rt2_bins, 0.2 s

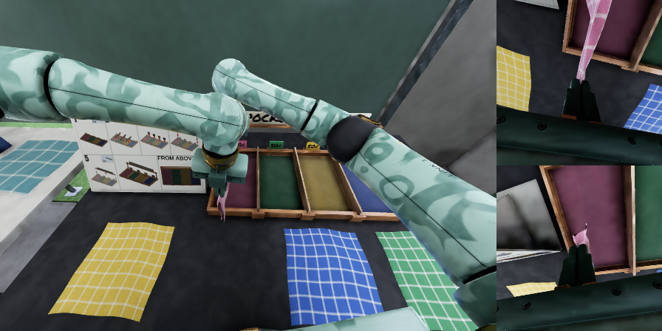R 580 -3 963, 3 10 -99, -18 -98 -11, 2. L 418 26 961, 2 13 -99, -20 -97 -13, 2. Base. Head -8 47. Camera 167 -11 1318, 68 -9 -73, -14 -99 0

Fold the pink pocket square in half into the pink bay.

0 145 130 125 141 126 130 255 145 129 125 142 125 127 255 128 128 128 128 128
